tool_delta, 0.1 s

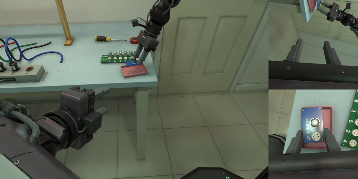R 12 417 689, -43 88 -19, -35 3 94, 44. L -80 300 304, 37 37 85, 14 -93 35, 45. Camera 480, -1 65 76, 100 1 0

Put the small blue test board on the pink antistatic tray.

R488510511494498505490 L500500500
